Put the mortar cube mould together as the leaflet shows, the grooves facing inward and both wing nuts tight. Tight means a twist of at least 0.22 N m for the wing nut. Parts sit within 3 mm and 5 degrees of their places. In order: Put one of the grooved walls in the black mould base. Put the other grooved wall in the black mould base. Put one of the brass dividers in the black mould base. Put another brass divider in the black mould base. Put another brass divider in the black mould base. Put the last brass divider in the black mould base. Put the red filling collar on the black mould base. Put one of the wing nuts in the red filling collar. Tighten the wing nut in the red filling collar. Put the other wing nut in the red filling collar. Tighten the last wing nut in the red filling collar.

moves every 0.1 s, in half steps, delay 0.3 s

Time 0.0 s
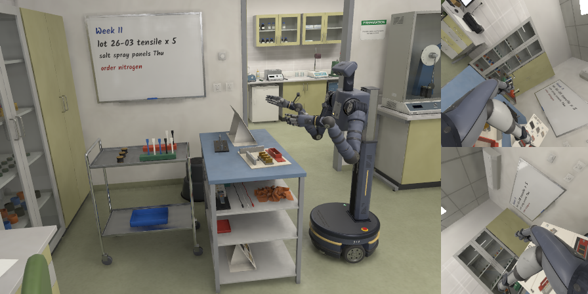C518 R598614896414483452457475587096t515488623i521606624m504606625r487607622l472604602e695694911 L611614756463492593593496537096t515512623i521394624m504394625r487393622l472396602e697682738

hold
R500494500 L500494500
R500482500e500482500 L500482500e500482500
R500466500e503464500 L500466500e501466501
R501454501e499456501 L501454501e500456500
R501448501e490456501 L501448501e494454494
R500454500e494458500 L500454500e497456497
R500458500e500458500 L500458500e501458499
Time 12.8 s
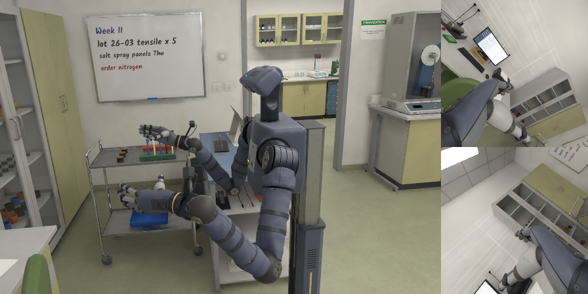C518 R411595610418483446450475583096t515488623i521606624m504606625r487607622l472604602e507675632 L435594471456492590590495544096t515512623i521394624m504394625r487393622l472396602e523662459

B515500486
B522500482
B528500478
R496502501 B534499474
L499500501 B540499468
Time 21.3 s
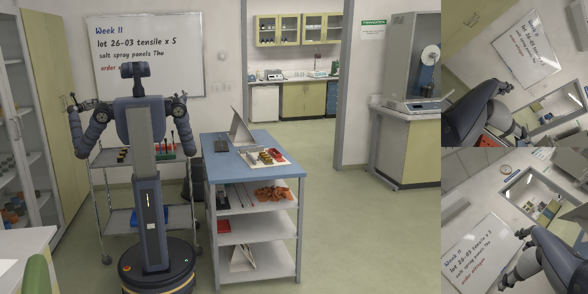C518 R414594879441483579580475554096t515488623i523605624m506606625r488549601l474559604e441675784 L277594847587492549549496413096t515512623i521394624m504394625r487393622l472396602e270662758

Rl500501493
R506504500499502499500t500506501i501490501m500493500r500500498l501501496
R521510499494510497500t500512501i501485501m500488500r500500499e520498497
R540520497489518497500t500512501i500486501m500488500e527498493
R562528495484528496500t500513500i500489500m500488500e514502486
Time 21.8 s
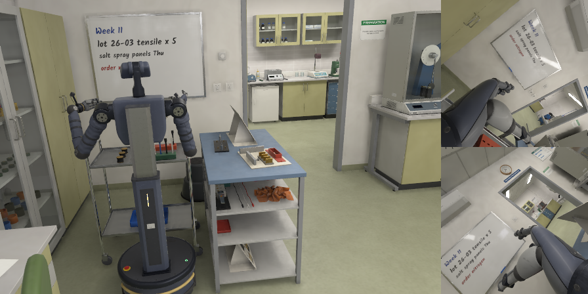C518 R414595879441483579580475554096t515489623i523603625m506605625r490540567l478539561e441675784 L277594847587492549549496413096t515512623i521394624m504394625r487393622l472396602e270662758

R579536492479538493500t500512500i500488500m500488500e501504484
R591542489475542494500t500513500i500490500m500488500e494504489
R598544491472546497500t500513500i500489500m500488500e490504493
R600546493470546498500t500511500i500495500m500488500e497498503
R602548495469546500500t500508500i500495500m500495500e506496511
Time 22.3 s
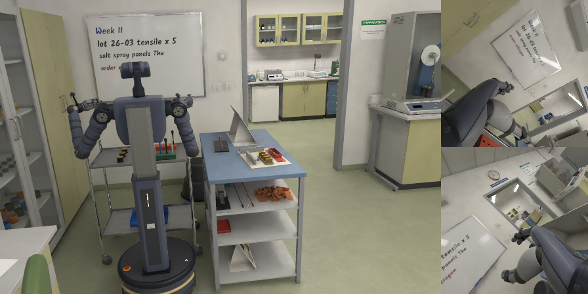C518 R433604878466500594592478533059t515509624i524581626m506585625r490540566l479539559e445676781 L277594847587492549549496413096t515512623i521394624m504394625r487393622l472396602e270662758

R603548493470546501500t500502500i500496500m501495500e501496518
R602546489470548504500t500502500e496494524
R599546486470548507500t500504499i500496499m500496499r500500499e493492527
R599546483470546510500t500501500i500499500m500499500r500501500e496490530
R598548479472546511500t500501500r500501500e498490530
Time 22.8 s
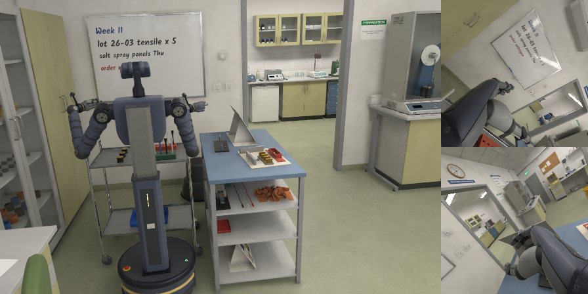C518 R463618875508527596598483496039t515520624i524573626m507574625r490540566l479539559e445675783 L277594847587492549549496413096t515512623i521394624m504394625r487393622l472396602e270662758

R599548475472546514500r500500501e503488531
R598550471473546515500e507486533
R595548465474546517500e511484531
R595546459477544520500e506484534
R594546455479544521500e491482540
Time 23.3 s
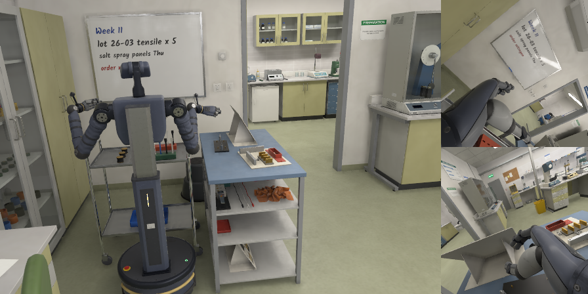C518 R492632868541553574590488459036t515521624i524572626m507573625r490540566l479539559e445672791 L277594847587492549549496413096t515512623i521394624m504394625r487393622l472396602e270662758

R589548451480544523500e487480544
R589548448482544524500e484474549
R589548445483542525500e496468552
R589550445486540525500e510464552
R589550445489540525500e517456554
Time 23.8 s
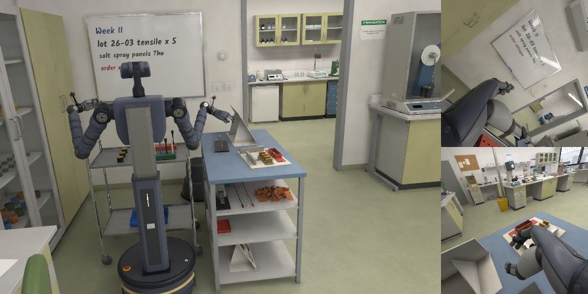C518 R518646854552575541568494427036t515521624i524572626m507573625r490540567l479539559e444666802 L277594847587492549549496413096t515512623i521394624m504394625r487393622l472396602e270662758

R584552448491538525500e531454545
R575558454493534524500
R565562458494530520500
R554568466496524516500
R540572475499516513500
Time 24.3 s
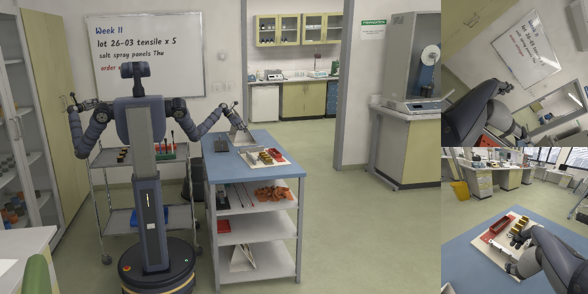C518 R540662839541590516538499408036t515521624i524572626m507573625r490540567l479539559e451656814 L277594847587492549549496413096t515512623i521394624m504394625r487393622l472396602e270662758

R524572485501510507500
R513566490500506503500
R504550496
R501530499
R500514500
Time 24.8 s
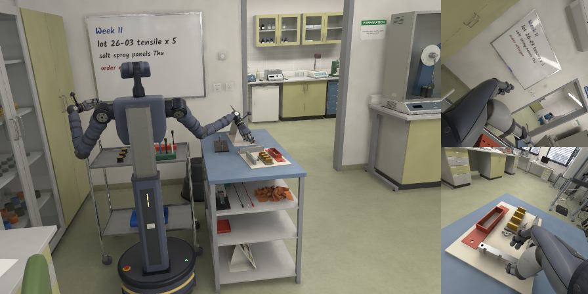C518 R550681832533594508524500403036t515521624i524572626m507573625r490540567l479539559e460653812 L277594847587492549549496413096t515512623i521394624m504394625r487393622l472396602e270662758

hold
hold
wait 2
R500508497t500505500i500494500m500495500
R501518496
R501526496i500494500m500495500
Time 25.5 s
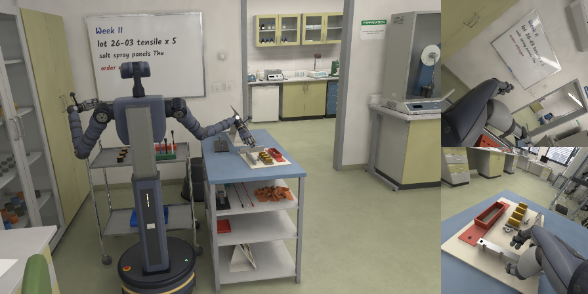C518 R550686832533594508524500403036t515521624i524572626m507573625r490540567l479539559e460654811 L277594847587492549549496413096t515512623i521394624m504394625r487393622l472396602e270662758

R501528499t500504500i500494500m500495500
R500526500t500504500i500494500m500495500
R500520500i500494500m500495500
Rt500504500i500493500m500495500
R500502500t500504500i500497500m500495500
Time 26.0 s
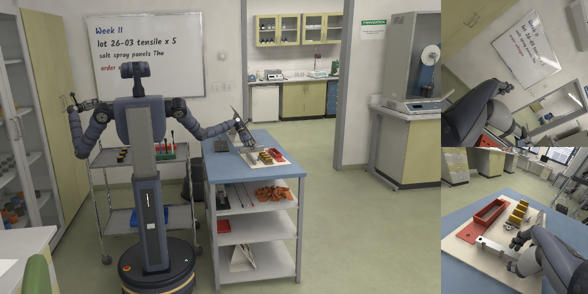C518 R550692831533594508524500403023t515527624i524564626m507566625r490540567l479539559e460655810 L277594847587492549549496413096t515512623i521394624m504394625r487393622l472396602e270662758

Rt500504500i500499499m500495500
Rt500499500m500494500
Rt500508498i499492498m499496498r500500499
R500500500t501517494i498487496m499492495r500500497l500500497
R500498500t502525491i497484495m499489493
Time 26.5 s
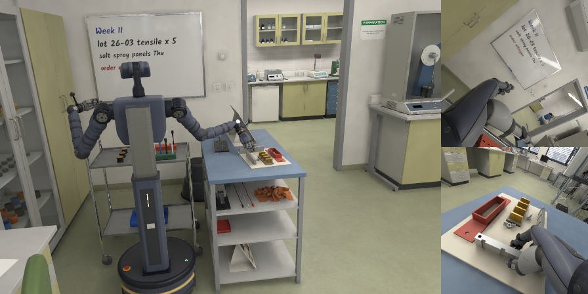C518 R550693831533594508524500403014t515531625i524560626m507560626r490540567l479539559e460656809 L277594847587492549549496413096t515512623i521394624m504394625r487393622l472396602e270662758

R499492501i497486495r500500497
R499478501r500500497l501501498
R500458500i497486495r500500497l501501498
R500430497t504524491r500500497l501501498
R493408499501498499500m499489495r500500497l500500498
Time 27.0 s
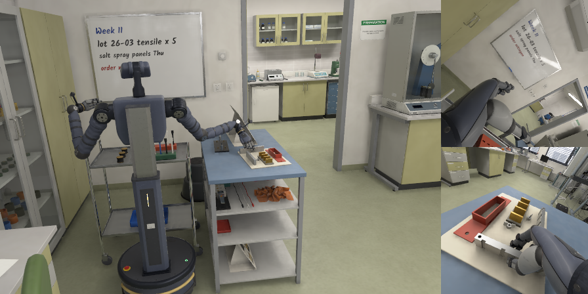C518 R550693831533594508524500403011t515532624i525557626m506558625r490540563l479539557e459656810 L277594847587492549549496413096t515512623i521394624m504394625r487393622l472396602e270662758

R469412503500486500500
R442432510500472500500t506525490r500501497l500500498
R415460517500458500500
R399476521500450500500
R397488526500446500500r499501499l500501499
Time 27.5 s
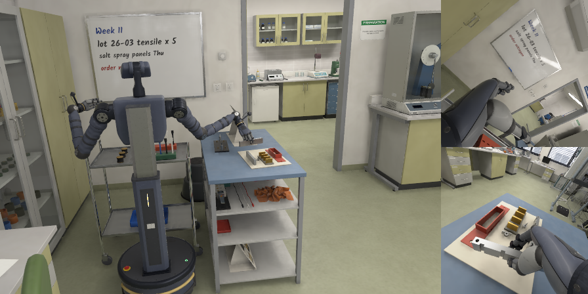C518 R546675832532594511532500405011t513532624i525556626m506559625r490540559l479540553e454656812 L277594847587492549549496413096t515512623i521394624m504394625r487393622l472396602e270662758

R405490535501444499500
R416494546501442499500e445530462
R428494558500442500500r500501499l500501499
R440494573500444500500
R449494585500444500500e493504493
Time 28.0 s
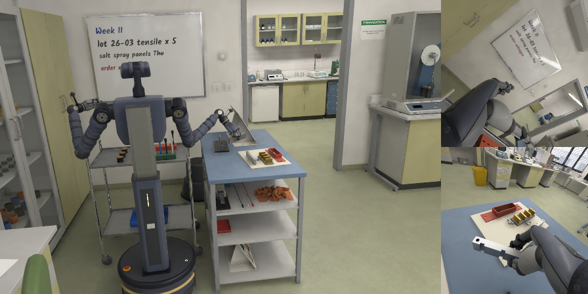C518 R520672841523594525574500432010t514532624i525557626m506559625r490541557l478541552e433668802 L277594847587492549549496413096t515512623i521394624m504394625r487393622l472396602e270662758

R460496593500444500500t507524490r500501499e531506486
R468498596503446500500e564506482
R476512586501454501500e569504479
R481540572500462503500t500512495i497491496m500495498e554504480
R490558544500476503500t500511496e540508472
